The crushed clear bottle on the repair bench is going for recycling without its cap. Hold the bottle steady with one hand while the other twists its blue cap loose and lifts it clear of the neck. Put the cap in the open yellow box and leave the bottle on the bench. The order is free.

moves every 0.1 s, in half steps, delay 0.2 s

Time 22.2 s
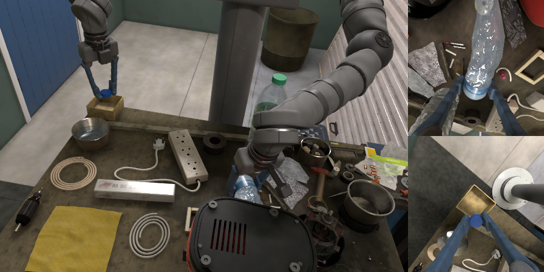C540 R434642461501600501579499561029e388545523 L536657385494597524404501471056e601575424

hold
hold
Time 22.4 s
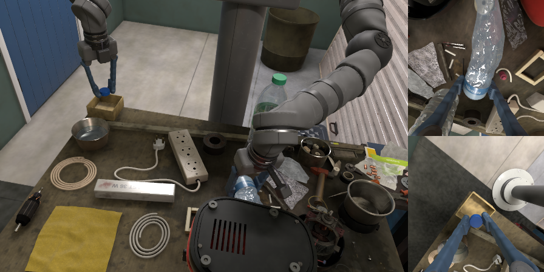C540 R432643464501600502580499560029e388542523 L536657385494597524404501471056e601575424

hold
R501512498 L500500500500500500520
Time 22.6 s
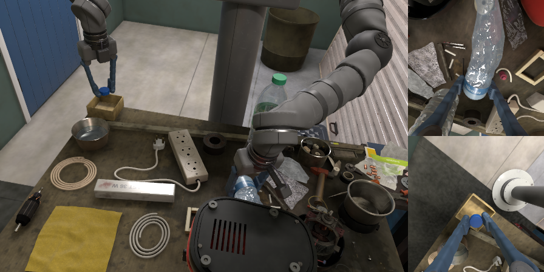C540 R432643464501600502580498560029e388542524 L536657385494597524404501471056e601575424

R501526498
R502544497499500502500
R501554496
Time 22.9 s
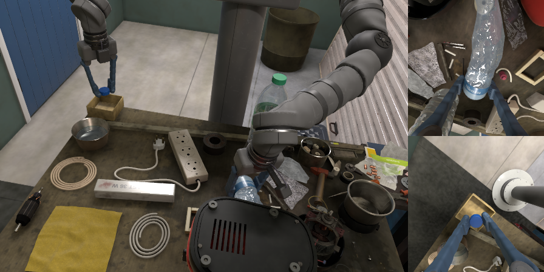C540 R432644464501600502580498560029e388543523 L536657385494597524404501471056e601575424

R501558498
R500554500
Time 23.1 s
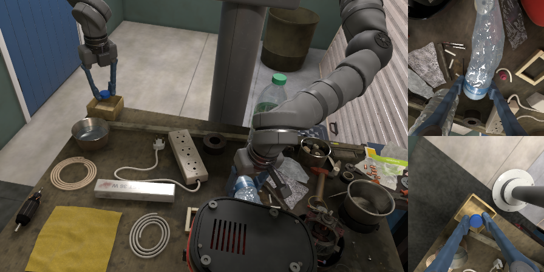C540 R433648464500600502580499560029e388548523 L536657385494597524404501471061e601575424

R500540500
R500526500500500500510
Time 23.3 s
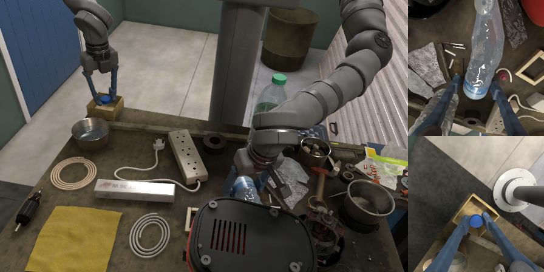C540 R433654463500600502580499560029e389552523 L536657385494597524404501471076e601575424

R500514500500500500505
hold
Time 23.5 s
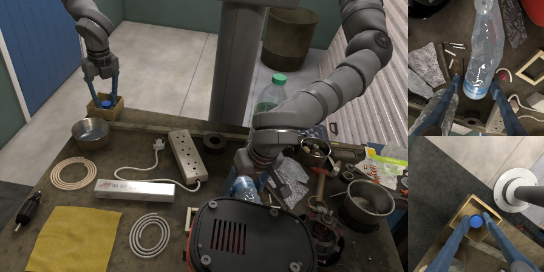C540 R433657463500600501580499560029e390554523 L536657385494597524404501471076e601575424

hold
hold
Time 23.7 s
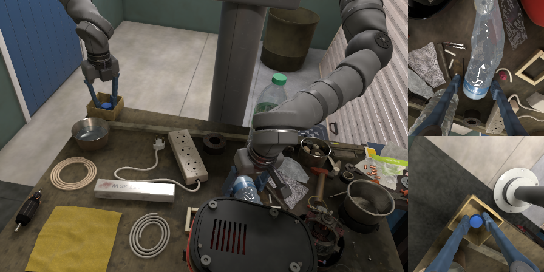C540 R433658463500600502580499560036e390555523 L536657385494597524404501471076e601575424

hold
hold
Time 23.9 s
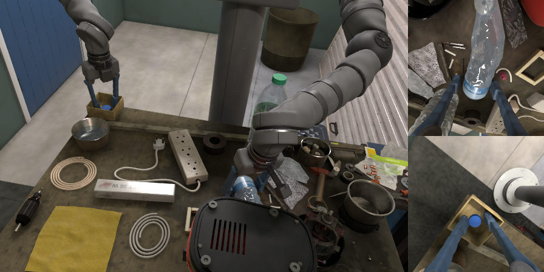C540 R433658463500600502580499560034e390555523 L536657385494597524404501471076e601575424

hold
hold
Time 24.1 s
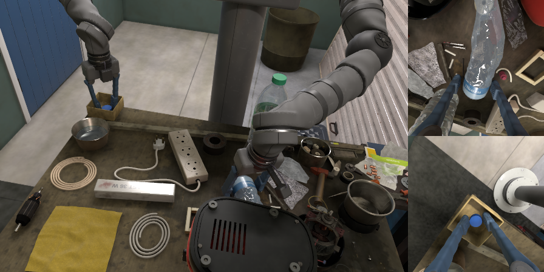C540 R433658463500600502580499560034e390555523 L536657385494597524404501471076e601575424

R500490500 L501490498
R500476500 L501476496
R500454500 L501452491
R498436499 L502434489
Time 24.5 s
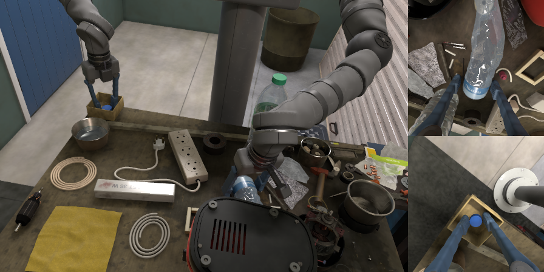C540 R433657464500600501580499560034e390553523 L536656385494597524404501471076e602575424

R498422499 L503422488
R500422500 L503422488
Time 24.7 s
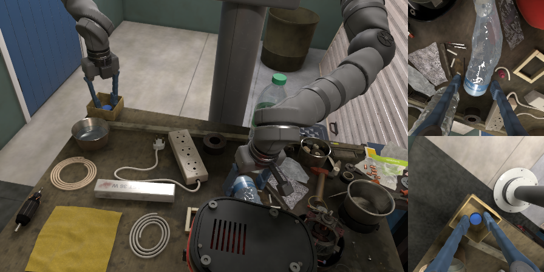C540 R433652463500600501580499560034e389549523 L536650384494597523404501471076e603572422

R500436500 L504438491
R500456500500500500530 L502456494
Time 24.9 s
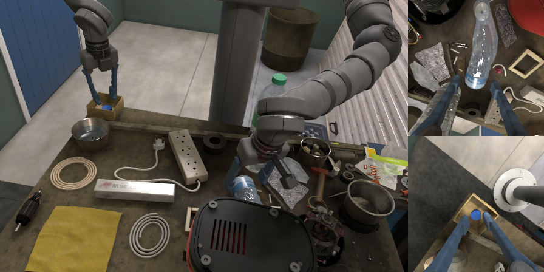C540 R433644463500600501580499560034e388543523 L537643383494597523404501471076e604568421

R500476500 L501476496
hold
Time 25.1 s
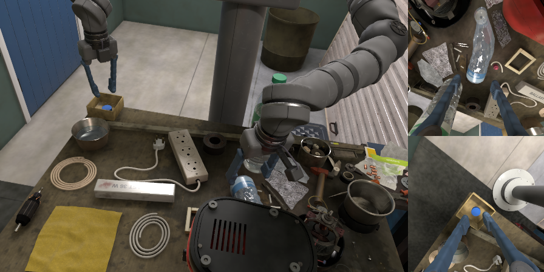C540 R433640463500600501580499560034e387540524 L537639382494597523404501471076e605566420

L500498500
hold
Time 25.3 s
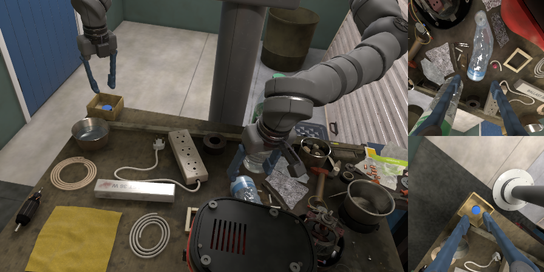C540 R433639463500600501580500560034e387538524 L537637382494597523404501471076e605565420

hold
hold
